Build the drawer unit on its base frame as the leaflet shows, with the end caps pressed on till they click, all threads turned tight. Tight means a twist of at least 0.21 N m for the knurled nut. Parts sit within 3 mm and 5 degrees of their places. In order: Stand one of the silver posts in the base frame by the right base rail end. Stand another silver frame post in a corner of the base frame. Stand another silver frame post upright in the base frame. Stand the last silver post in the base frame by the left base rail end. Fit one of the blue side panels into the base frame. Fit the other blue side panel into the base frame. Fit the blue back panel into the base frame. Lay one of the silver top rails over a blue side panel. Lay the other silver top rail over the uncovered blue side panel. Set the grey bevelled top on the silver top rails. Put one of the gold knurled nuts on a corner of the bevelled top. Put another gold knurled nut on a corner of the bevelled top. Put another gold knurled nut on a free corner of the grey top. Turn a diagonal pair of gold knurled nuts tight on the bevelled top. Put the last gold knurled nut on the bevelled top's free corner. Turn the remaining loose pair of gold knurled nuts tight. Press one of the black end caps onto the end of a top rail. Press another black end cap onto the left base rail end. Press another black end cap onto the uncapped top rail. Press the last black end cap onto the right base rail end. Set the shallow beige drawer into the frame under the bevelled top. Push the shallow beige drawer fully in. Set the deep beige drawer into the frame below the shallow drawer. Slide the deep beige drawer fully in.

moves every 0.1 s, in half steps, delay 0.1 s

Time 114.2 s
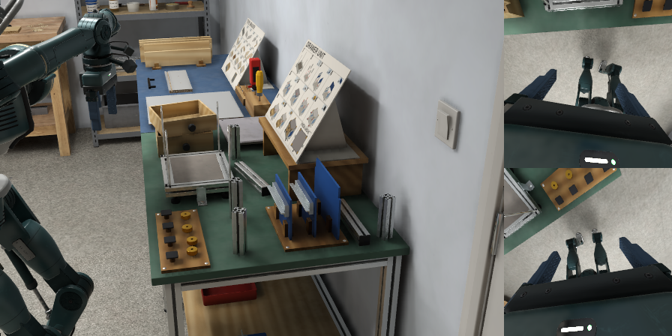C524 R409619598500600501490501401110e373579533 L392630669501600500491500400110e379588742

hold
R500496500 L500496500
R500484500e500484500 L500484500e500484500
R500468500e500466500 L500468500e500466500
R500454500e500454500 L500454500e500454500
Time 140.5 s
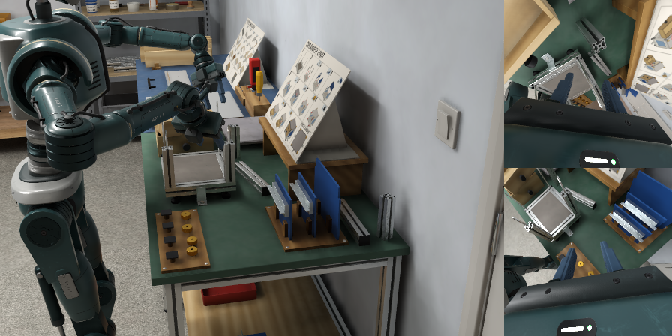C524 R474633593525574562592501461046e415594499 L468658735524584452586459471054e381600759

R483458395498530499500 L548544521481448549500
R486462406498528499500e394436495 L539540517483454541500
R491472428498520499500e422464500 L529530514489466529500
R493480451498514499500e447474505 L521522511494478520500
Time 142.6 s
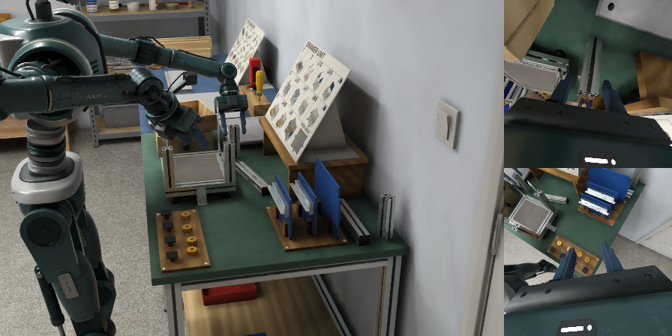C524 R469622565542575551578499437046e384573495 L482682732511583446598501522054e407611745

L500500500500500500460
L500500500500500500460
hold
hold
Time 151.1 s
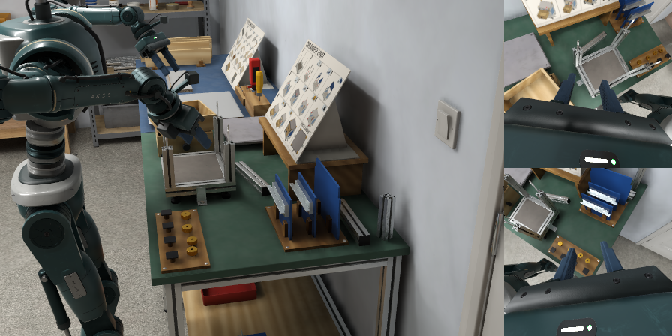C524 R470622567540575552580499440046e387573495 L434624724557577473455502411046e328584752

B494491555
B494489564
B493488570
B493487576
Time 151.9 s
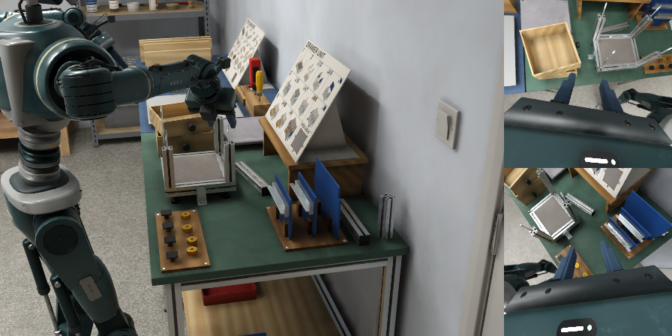C524 R482622601518575563596499474046e432574503 L390624732564577496492502400046e281584719

B493487575
B493488570
B494490562
B495491553
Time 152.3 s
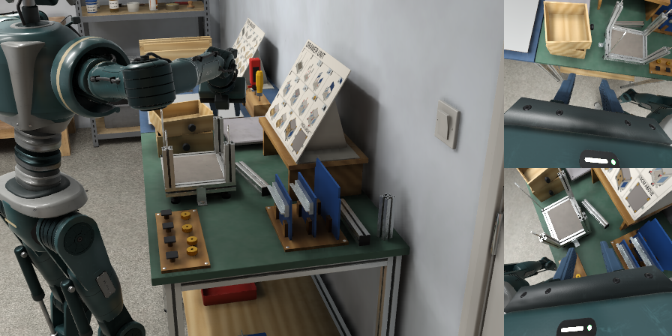C524 R483622621504575565600499495046e455574515 L364624729563577510514502401046e261584693

B496493543
B496495532
B498497520
B499498509
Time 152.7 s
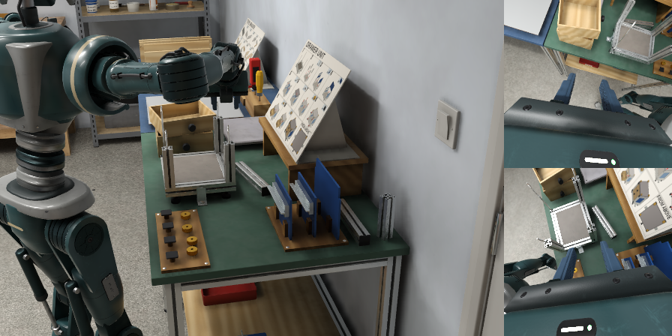C524 R481622634495575565600499509046e468573525 L349624725561577518526502404046e252584675

hold
hold
hold
hold
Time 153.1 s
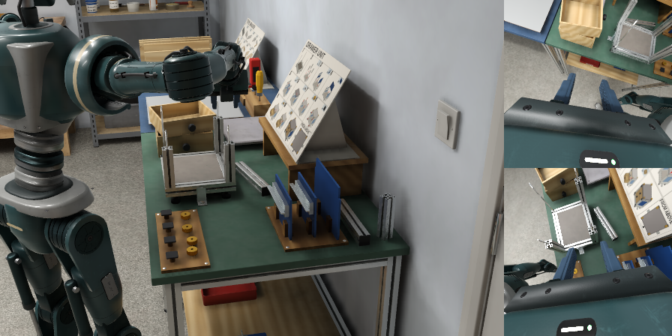C524 R481622635494575565599499510046e469573526 L348624724561577519528502404046e251584673

hold
hold
R518500486500500500508
R540500471
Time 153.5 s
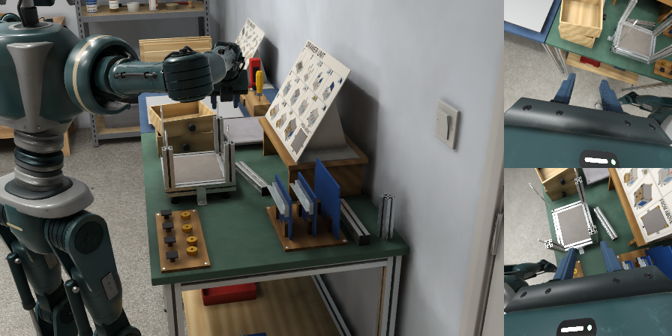C524 R481622635494575565599499510046e469573526 L348624724561577519528502404046e251584673

R569500451
R589500438
R602500427
R608504426
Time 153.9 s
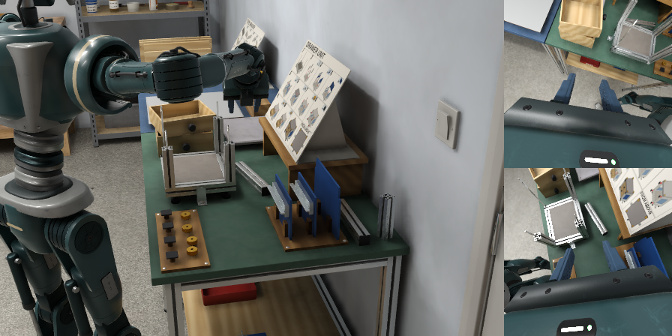C524 R496622624494575565599499510054e465573522 L348624724561577519528502404046e251584673

R613520434
R614540447498502499500
R612560462496512500500
R614574470492528502500
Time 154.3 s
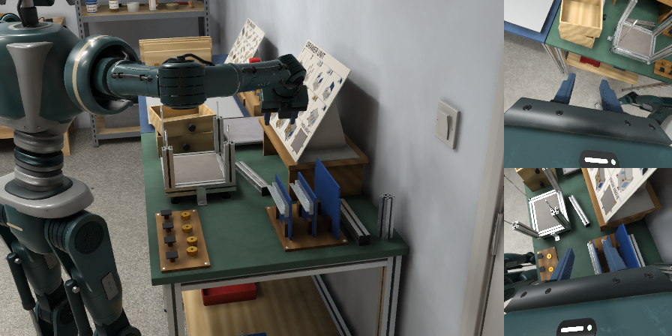C524 R520627611495575565600499509054e467576523 L348624724561577519528502404046e251584673

R614580473489544503500
R614580473486558503500
R617582472486564503500
R617580472489566503500
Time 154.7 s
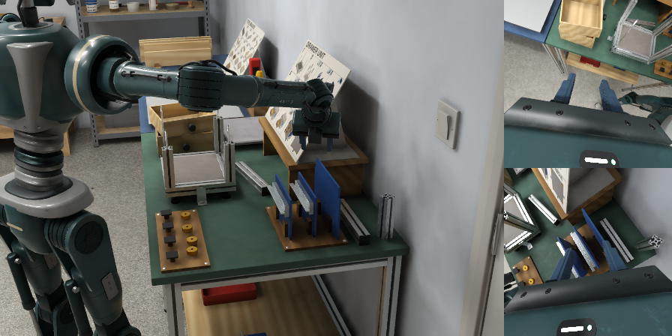C524 R543643604513580558597502476054e475580530 L348624724561577519528502404046e251584673

R619580473493568500500
R617578472497568498500
R610572472499562494500
R599566475502556494500
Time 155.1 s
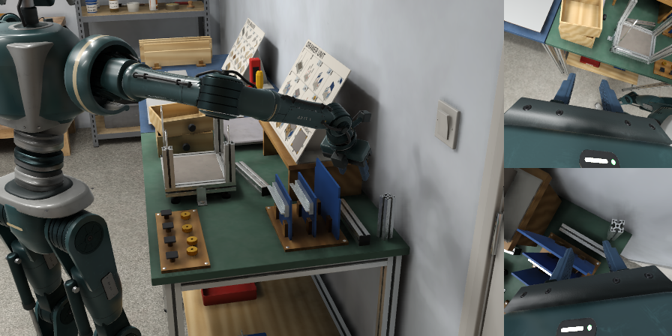C524 R567659598536582544576502435054e484588540 L348624724561577519528502404046e251584673

R574550483502544494500
R550534489500532496500
R527516495
R510506499
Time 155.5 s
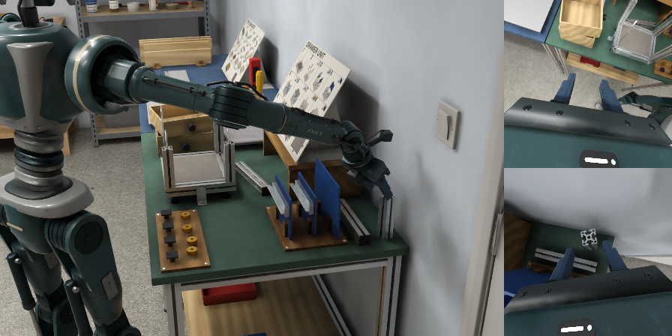C524 R581668594549581533555501416054e489596550 L348624724561577519528502404046e251584673

R502502501500502500500
hold
R499500502
R501502503
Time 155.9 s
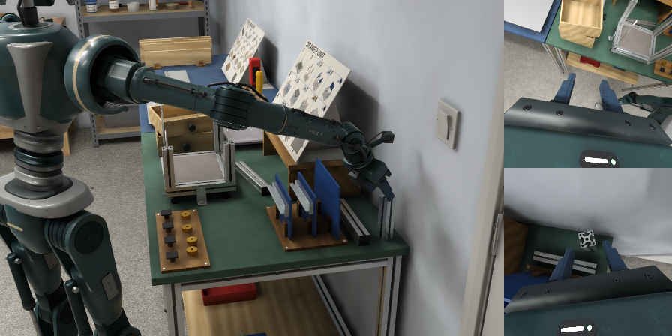C524 R582669594549581532554501416054e489597551 L348624724561577519528502404046e251584673

R508512505
R517524511
R523536517
R524540518
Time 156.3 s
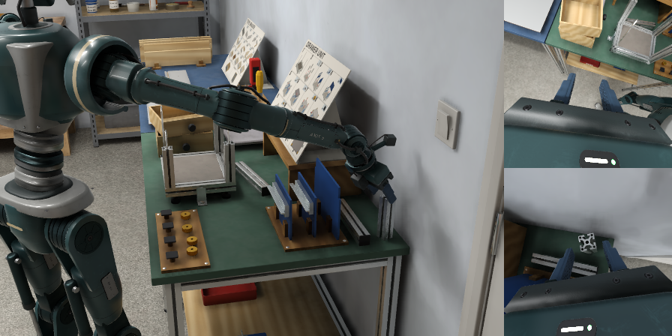C524 R584672595549581532554501416054e490600554 L348624724561577519528502404046e251584673

R519536514
R517528511
R508516505
R503506502
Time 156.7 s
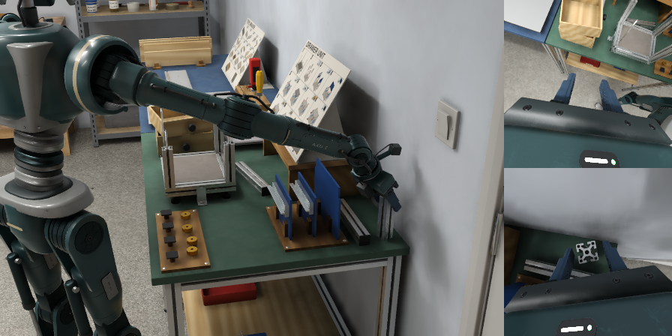C524 R588679598549581532554501416054e492608565 L348624724561577519528502404046e251584673

hold
hold
R500500500500500500460
R500500500500500500460
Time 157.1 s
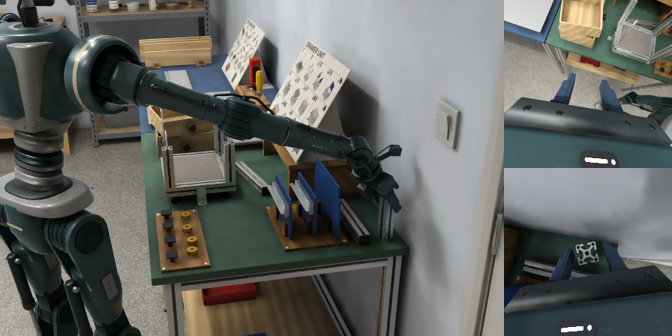C524 R588679598549581532554501416054e492609567 L348624724561577519528502404046e251584673

R500500500500500500460
R500500500500500500460
R500500500500500500467
hold
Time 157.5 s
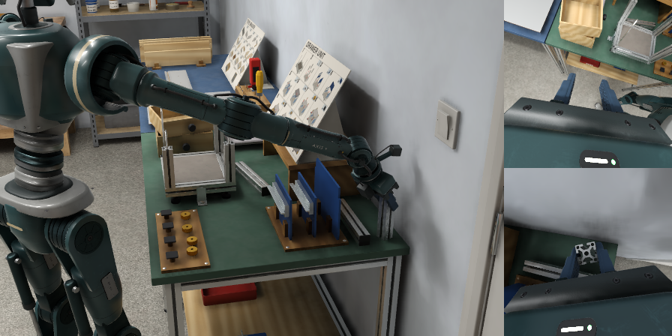C524 R588679598549581532554501416030e492609567 L348624724561577519528502404046e251584673

R499496502
R498478503
R491456506500498500500
R471434520500492500500
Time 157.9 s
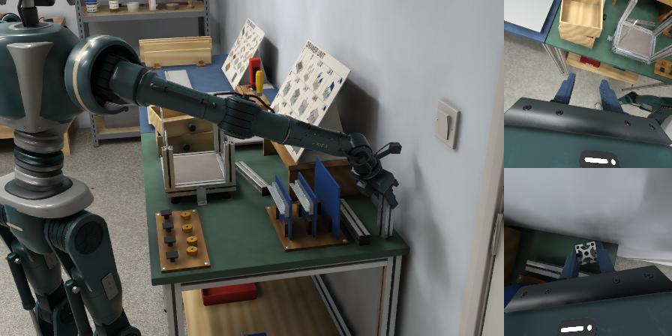C524 R588677598549581532554501416030e492608565 L348624724561577519528502404046e251584673

R447420535499486502500
R431412546498482503500
R422408553498480503500
R421408554498478503500
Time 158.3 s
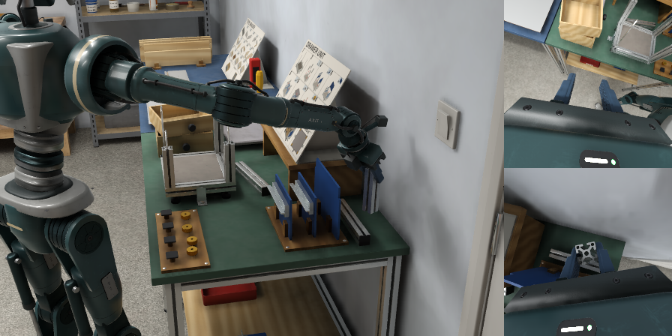C524 R577660606545582536562500422030e490596552 L348624724561577519528502404046e251584673

R421406554498478503500
R421408554498478503500
R421408554496478502500
R423408555496478502500
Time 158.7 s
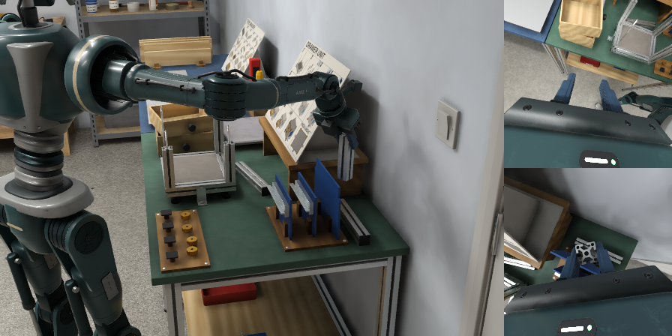C524 R560641617538583540573500432030e486589544 L348624724561577519528502404046e251584673

R420408556498478503500
R416414558498478503500
R409424561499478502500
R402444569499478502500
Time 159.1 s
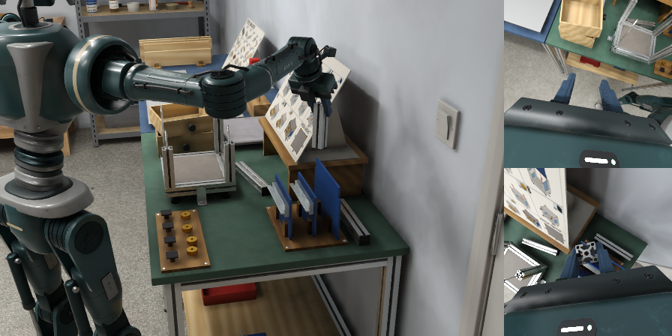C524 R543623628530585543583499444030e485587543 L348624724561577519528502404046e251584673

R395460573501478503500
R394480575501478503500
R392492574502478501500e519504533
R391498576502478501500e519502541 Le501494498
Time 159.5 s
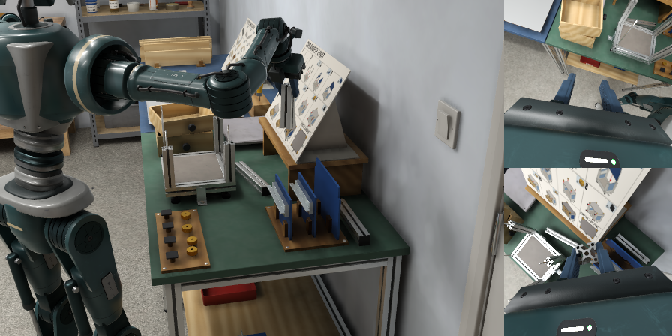C524 R522616643522585547590500457030e488589547 L348624724561577519528502404046e251584673

R389498574502478501500e522506552
R389500574502480501500e523508564
R390500573501480503500e522510570
R392498574502478501500e521504579
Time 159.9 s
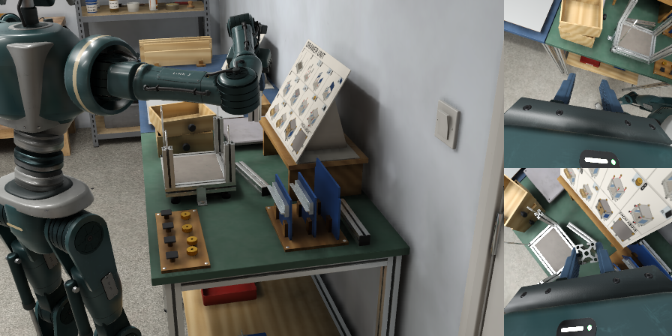C524 R499616659515585551596501471030e492590557 L348624724561577519528502404046e251584673

R392500574502478501500
R389500574502480501500
R390500573502480501500
R390500573503480499500
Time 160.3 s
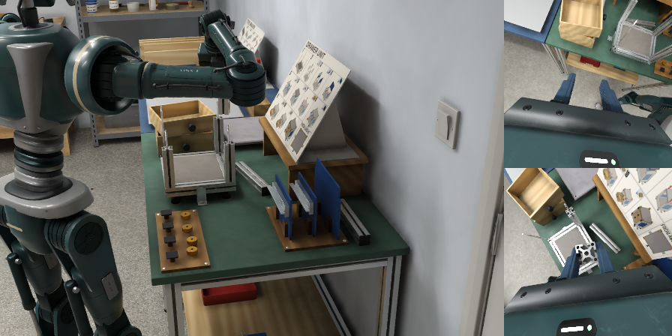C524 R476616675506585553599502486030e496591575 L348624724561577519528502404046e251584673

R392498574504478500500
R392498574504480500500
R390498573504480500500e476498605
R390498573506480499500e469494606 Le498498499
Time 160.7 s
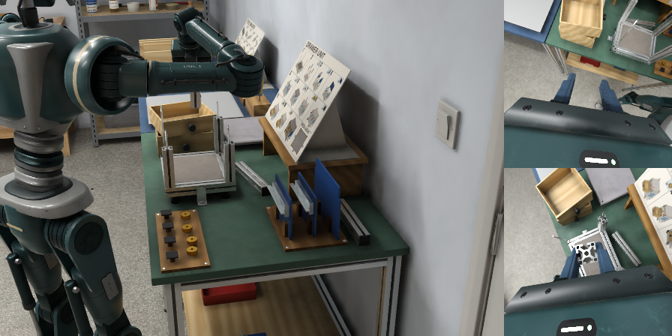C524 R453616690498583555600502501030e495593598 L348624724561577519528502404046e251584673

R393498572506480499500e463496600
R401502567504480500500
R411500559504482500500
R441514538503488499500
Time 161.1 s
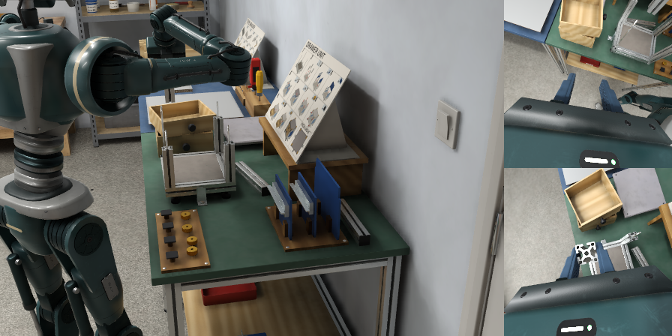C524 R432616705490582557599501515030e487592619 L348624724561577519528502404046e251585673

R468526520
R491520506
R499508502
hold
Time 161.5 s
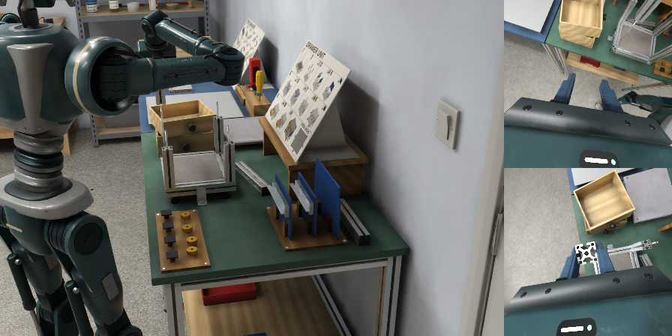C524 R425620709489581557598501518030e482594626 L348624724561577519528502404046e251585673

hold
R500502500
R500504500
R500508500
R500508500
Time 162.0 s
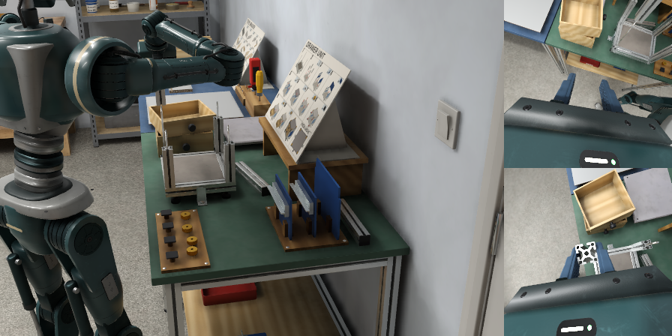C524 R425621710489581557598501518030e482595626 L348624724561577519528502404046e251585673

R500508500
R500508500
R500508500
R500508500
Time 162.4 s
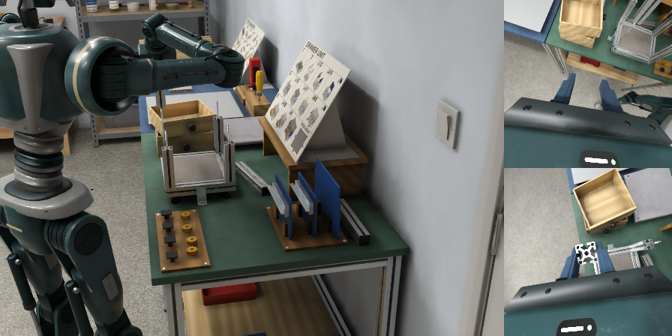C524 R425623710489581557598501518030e482596626 L348624724561577519528502404046e251585673

R500506500
R500504500
hold
hold
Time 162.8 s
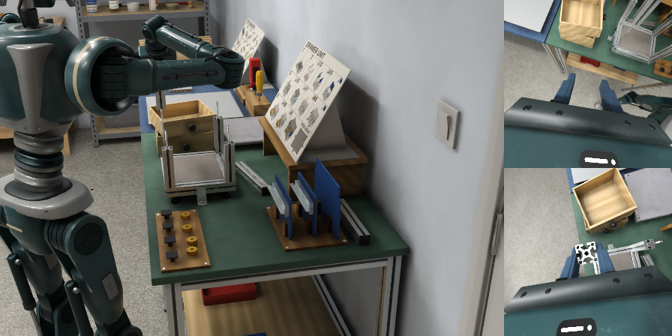C524 R425624710489581557598501518030e482597626 L348624724561577519528502404046e251585673

hold
R501522498
R500548500
R500574500
R500584500e501536487
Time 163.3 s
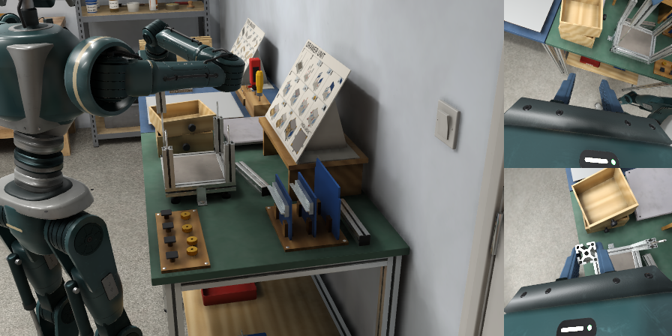C524 R425629710489581557598501518030e482599625 L348624724561577519528502404046e251585673

R501590498
R503590499
R500592500499500502500
R500586500
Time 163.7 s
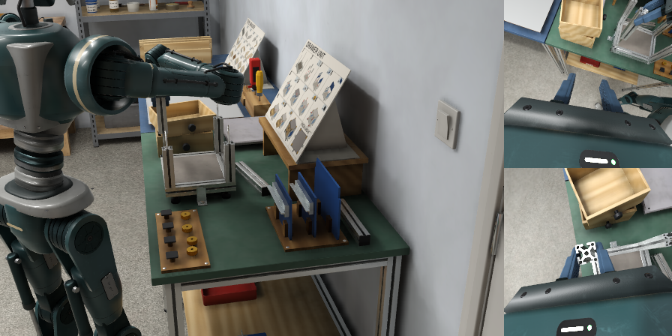C524 R426647710489581557598501518030e482608623 L348624724561577519528502404046e251584673

R500572500
R500554500
R500538500
R498524499
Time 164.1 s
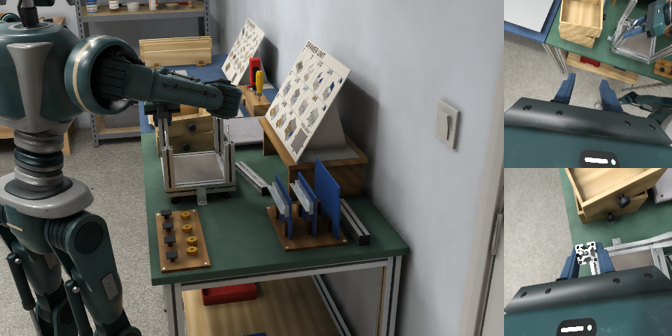C524 R426662710489582557598501518030e480616621 L348624724561577519528502404046e251584673

R500512500
hold
hold
R500500500500500500516
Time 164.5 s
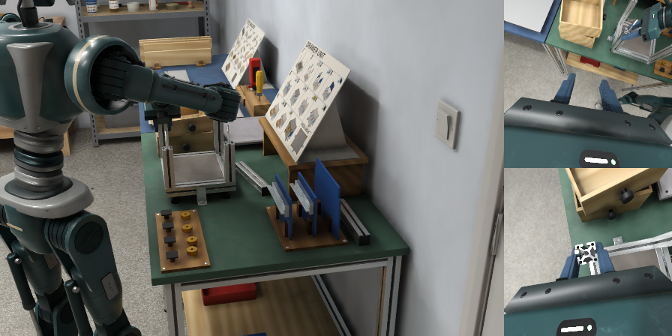C524 R426666710488582557598501518030e479618621 L348624724561577519528502404046e251584673

hold
hold
R500500500
R502490494
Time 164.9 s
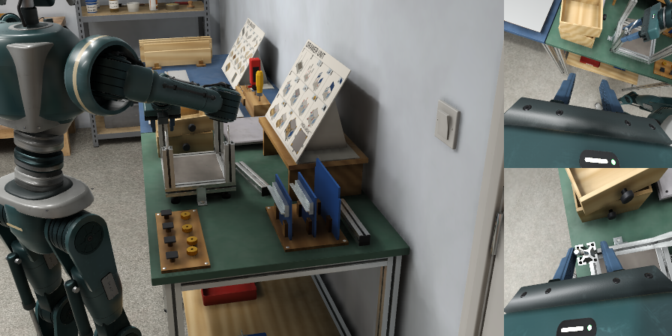C524 R426666710488582557598501518046e480618621 L348624724561577519528502404046e251584673

R505472482
R512456463498500499500
R520446442494500498500e534462465
R534460420488500497500e541458450
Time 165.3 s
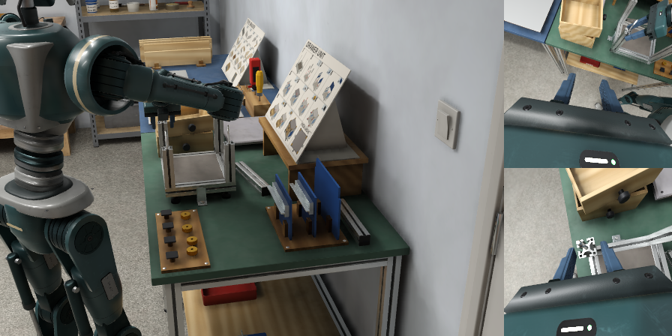C524 R427661706489582557598501518046e482615618 L348624724561577519528502404046e251584673

R554486399477500495500
R565508385471500494500
R571512379468500494500
R571514377467500493500
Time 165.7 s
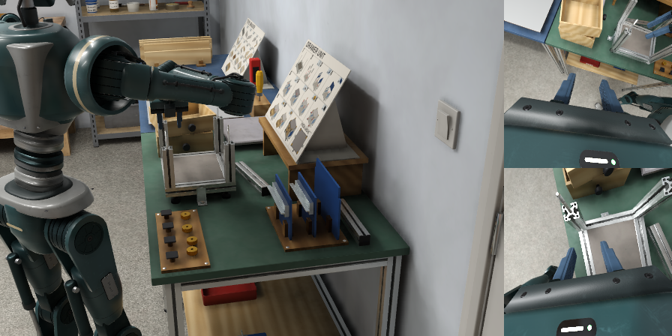C524 R436656687491589545598500518046e490608605 L348624724561577519528502404046e251584673

R570514378467500493500
R573512380468500491500
R581512383467500493500
R589510393468500494500e502468414
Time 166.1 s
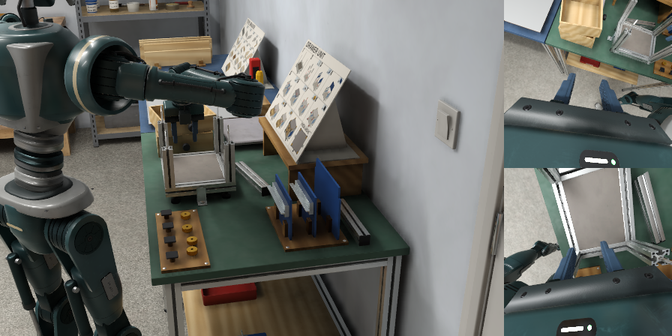C524 R451659662496597524598499518046e495603586 L348624724561577519528502404046e251584673

R602510406471500494500e497468422
R611508418477500495500
R613508422485500498500
R612508427494500498500
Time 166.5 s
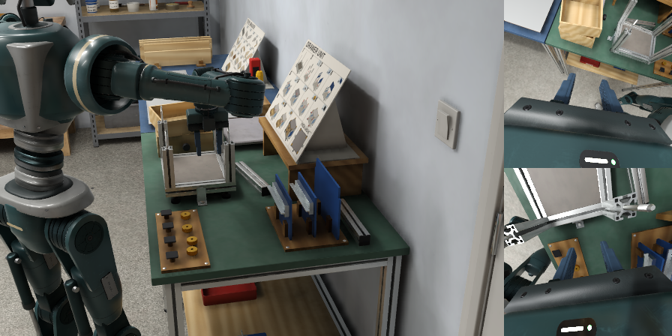C524 R471661642500600505598499518046e494597568 L348624724561577519528502404046e251584673

R611508428
R611506428
R611506428
R608506431
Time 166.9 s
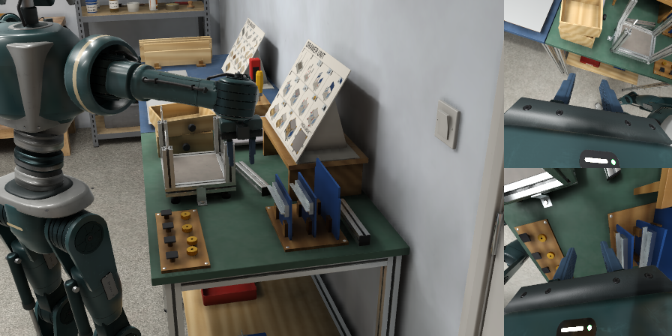C524 R494662626501600503598499518046e490592552 L348624724561577519528502404046e251584673

R599506437
R582504448
R559504462
R535502477
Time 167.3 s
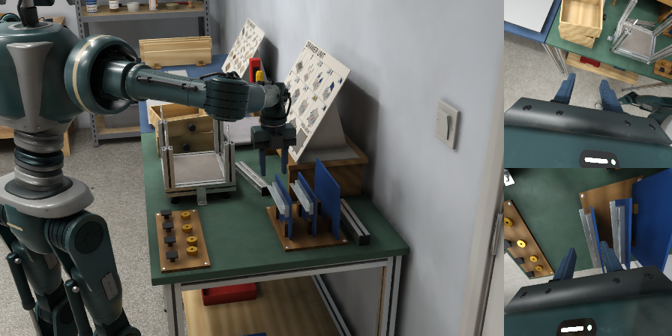C524 R515663613501600503598498518046e486590544 L348624724561577519528502404046e251584673

R515500491
R504500498
hold
hold
R499514502500500500478
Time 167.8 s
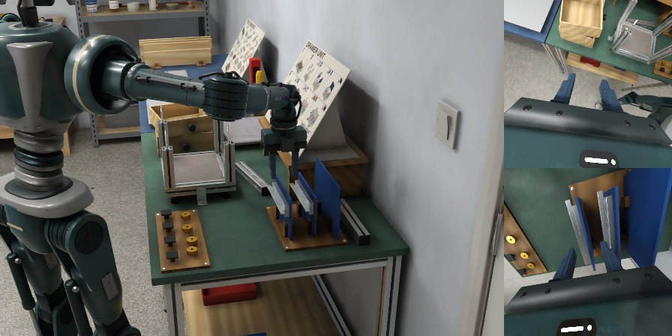C524 R520663610502600503598498518046e486590544 L348624724561577519528502404046e251584673

R499528502
R498540499
R500544500
R500540500
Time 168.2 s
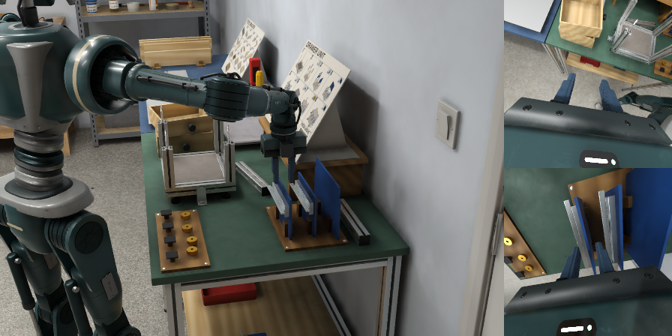C524 R520668610502600503598498518025e486591545 L348624724561577519528502404046e251584673

R500530500
R500516500
hold
hold
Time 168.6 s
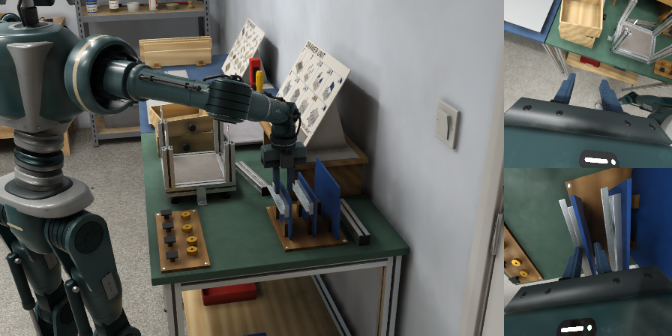C524 R520675610502600503598498518024e487592546 L348624724561577519528502404046e251584673

hold
R500498500500500500476
hold
R500500500
hold
